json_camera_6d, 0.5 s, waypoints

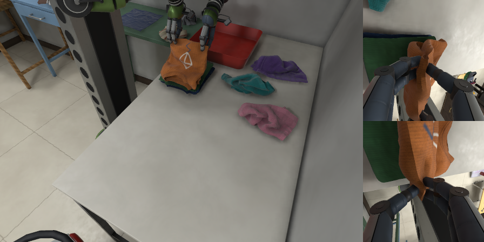R -33 -362 955, -10 82 56, -45 46 -77, 4, tips 0 -14 145, 12 7 147, -12 6 148. L 94 -313 913, -19 88 44, -42 33 -85, 4, tips 0 10 145, 12 -10 147, -12 -12 146. Base. Camera 659, 0 -65 -76
{"right": {"position": [-0.033, -0.362, 0.955], "rotation": [0.886, 0.330, -0.325, -0.452, 0.459, -0.765], "gripper": 0.004, "thumb": [0.000, -0.014, 0.145], "index": [0.012, 0.007, 0.147], "middle": [-0.012, 0.006, 0.148]}, "left": {"position": [0.094, -0.313, 0.913], "rotation": [0.886, 0.348, -0.307, -0.422, 0.328, -0.845], "gripper": 0.004, "thumb": [0.000, 0.010, 0.145], "index": [0.012, -0.010, 0.147], "middle": [-0.012, -0.012, 0.146]}, "base": [0.000, 0.000, 0.000]}

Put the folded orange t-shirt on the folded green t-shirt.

{"right": {"position": [-0.014, -0.355, 1.018], "rotation": [0.885, 0.339, -0.320, -0.464, 0.571, -0.678], "gripper": 0.000, "thumb": [0.000, 0.004, 0.138], "index": [0.012, -0.008, 0.140], "middle": [-0.012, -0.010, 0.140]}, "left": {"position": [0.113, -0.306, 0.977], "rotation": [0.884, 0.354, -0.304, -0.427, 0.349, -0.834], "gripper": 0.000, "thumb": [0.000, -0.007, 0.137], "index": [0.012, 0.005, 0.141], "middle": [-0.012, -0.001, 0.142]}, "base": [0.000, 0.000, 0.000]}
